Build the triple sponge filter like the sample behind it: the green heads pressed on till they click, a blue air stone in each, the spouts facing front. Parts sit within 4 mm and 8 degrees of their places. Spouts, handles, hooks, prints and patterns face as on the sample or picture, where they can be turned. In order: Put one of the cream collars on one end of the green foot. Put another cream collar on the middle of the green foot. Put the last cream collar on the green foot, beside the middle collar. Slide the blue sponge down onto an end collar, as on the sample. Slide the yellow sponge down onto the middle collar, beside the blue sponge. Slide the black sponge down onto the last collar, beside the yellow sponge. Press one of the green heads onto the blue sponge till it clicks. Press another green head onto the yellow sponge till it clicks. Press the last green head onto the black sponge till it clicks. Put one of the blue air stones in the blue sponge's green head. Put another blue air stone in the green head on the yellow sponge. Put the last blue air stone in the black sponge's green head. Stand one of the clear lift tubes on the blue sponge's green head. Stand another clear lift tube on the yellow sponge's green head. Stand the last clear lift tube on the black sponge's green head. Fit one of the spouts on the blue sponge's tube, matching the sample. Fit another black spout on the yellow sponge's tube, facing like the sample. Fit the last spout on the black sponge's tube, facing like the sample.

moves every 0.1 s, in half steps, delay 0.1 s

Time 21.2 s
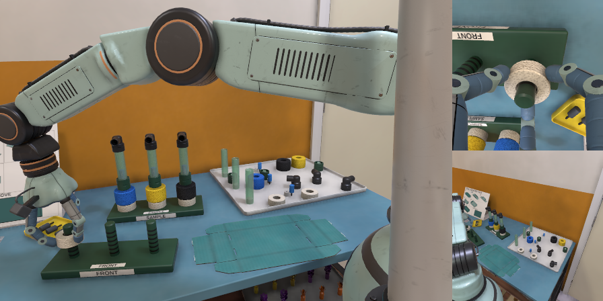C517 R411589377512599507411508545045t500470646i526515646m473516646e484499359

R500538500
R500524500
R500512500
hold
hold
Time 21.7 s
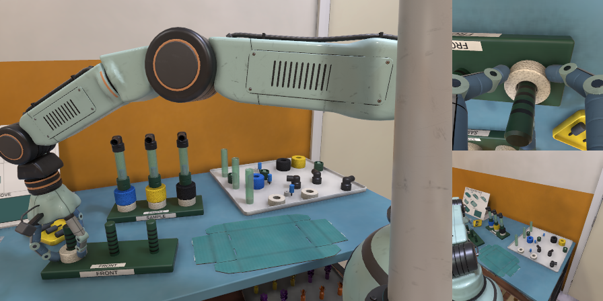C517 R411595377512599507411507545048t500468647i527516646m472517646e484503359

Rt500506498i493496497m507496498
Rt500499500i499500500m501500500
Rt500498500i502501500m498501500
Rt500496500i504502500m497502500
Rt500492500i508504500m493504500
Rt500492500i507504500m493504500
Rt500495500m496502500
Ri502501500
hold
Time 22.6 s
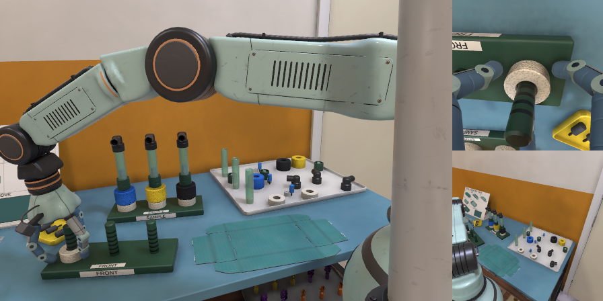C517 R411596377512599507411507545064t500460647i535520646m465520646e484503359

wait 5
R500486500t500502500i497499500m502499500
R500470500t500506499i493496499m507496499
R500448500t500502500i498499500m502499500
R502434499t500505499i494497499m506496499
R506432500t500499501i502501501m499501501
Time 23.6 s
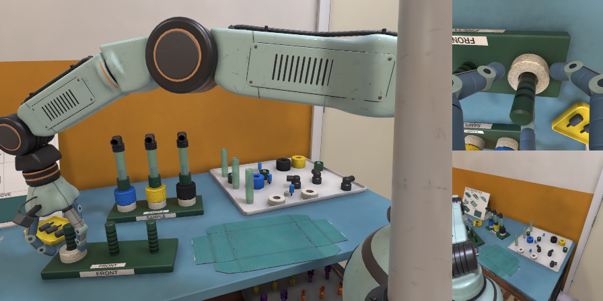C517 R410587377511599507411507545056t500463646i531518646m469518646e485496359

R513440502
R539448508498498501500
R566456513498496501500t500499500
R587460518498494501500m499500500
R595470522498494501500
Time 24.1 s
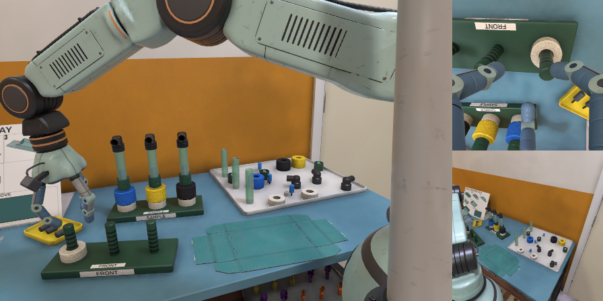C517 R421573379510599506410507543058t500463647i532518647m468519647e494472361

R598478527498494501500
R601482528498494501500
R600484531498496501500
R599488533498496501500
R597492536498494501500
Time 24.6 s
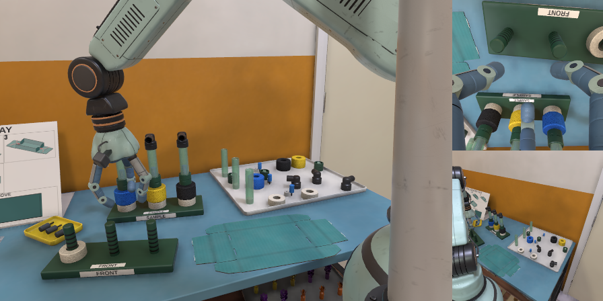C517 R447567387508600505408505539059t500462647i532519647m468519647e512452365

R599494540498494501500
R597494542498494501500
R595496543
R594498544500496500500
R592500546498494501500
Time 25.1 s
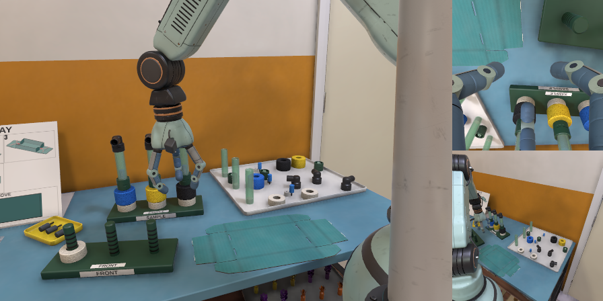C517 R473566399505600504406504534059t500462647i532519647m468519647e527441370

R591502549498494501500
R590504551500494500500
R589506554500494500500
R587508554498496501500
R586512557498496501500
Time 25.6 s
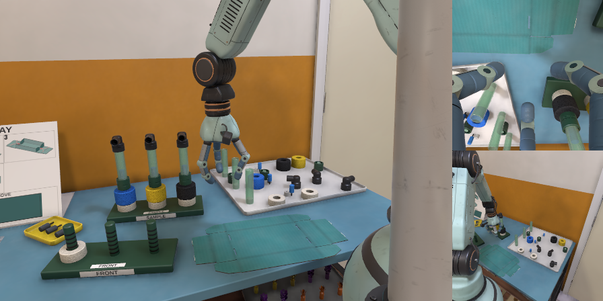C517 R498567413503600503404503529059t500462647i532519647m468519647e539438375

R584514558500494500500
R582516560500494500500
R581520561498494501500
R577526562498494501500
R573532563500496500500
